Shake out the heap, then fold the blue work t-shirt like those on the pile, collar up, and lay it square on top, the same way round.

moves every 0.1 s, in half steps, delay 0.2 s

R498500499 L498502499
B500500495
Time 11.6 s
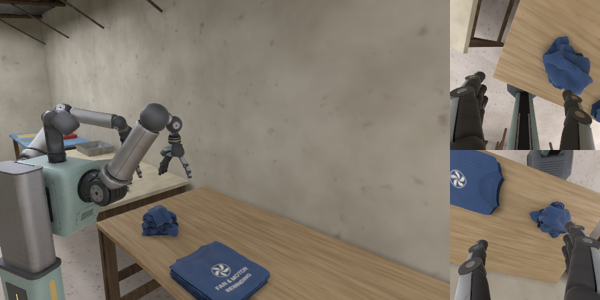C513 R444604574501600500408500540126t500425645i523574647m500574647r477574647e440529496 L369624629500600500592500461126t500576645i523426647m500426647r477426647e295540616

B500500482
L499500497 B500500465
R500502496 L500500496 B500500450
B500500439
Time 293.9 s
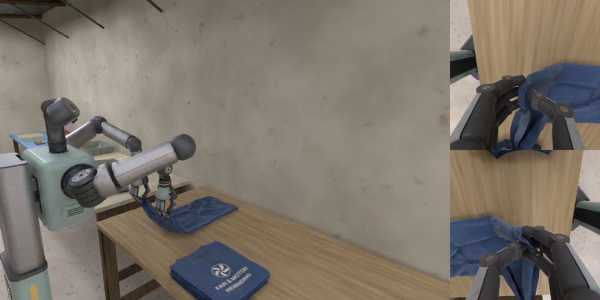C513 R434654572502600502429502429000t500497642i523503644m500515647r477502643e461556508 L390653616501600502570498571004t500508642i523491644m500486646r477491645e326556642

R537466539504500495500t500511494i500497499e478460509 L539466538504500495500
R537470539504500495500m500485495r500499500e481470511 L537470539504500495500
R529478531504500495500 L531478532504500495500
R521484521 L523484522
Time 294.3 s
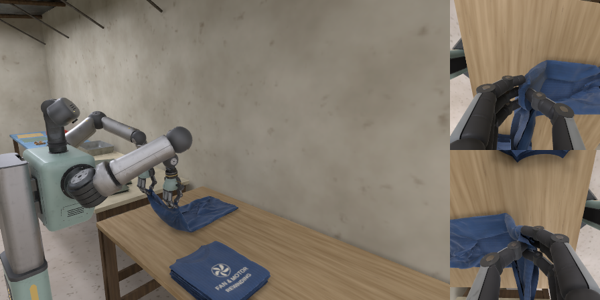C513 R443646581505600505429507430000t500497642i523503644m500515647r477501643e457550510 L398645625504600505570494571004t500508642i523491644m500486646r477491644e328551639

R511494510t500512494i500497499 L511494510503500499500
R504500502501500498500 L501500503
Rr500499500
Rm500484494 L498500499
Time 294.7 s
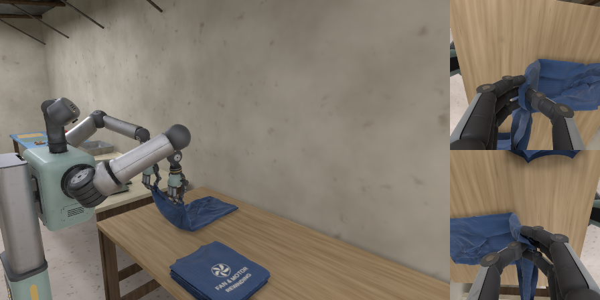C513 R446643584506600506429508430000t500497642i523502644m500515648r477500643e456549511 L402643628505600506570492571004t500508642i523491644m500486646r477491644e329550638

R498500499t500512493
Ri500497499
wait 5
B501500500
B506500500
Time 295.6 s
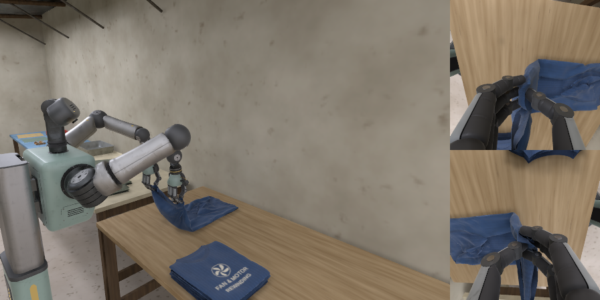C513 R446643584506600506429509430000t500498642i523501643m500515648r477499643e456549511 L402643628505600506570492571004t500508642i523491644m500486646r477491644e329550638

B515500500
B525500500
B534500500
B540500500
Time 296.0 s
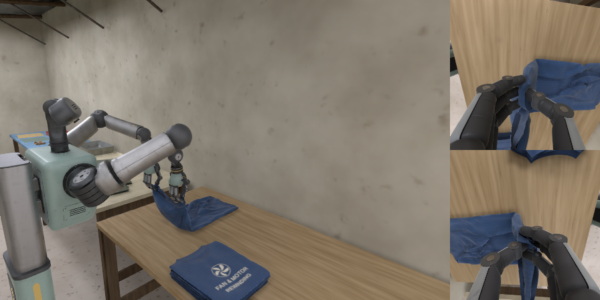C513 R450643587507600506429509430000t500498642i523501643m500515648r477499643e460549515 L405643632506600507570491571004t500508642i523491644m500486646r477491644e333550642

B546500500
B548500500
B551500499
B551500499
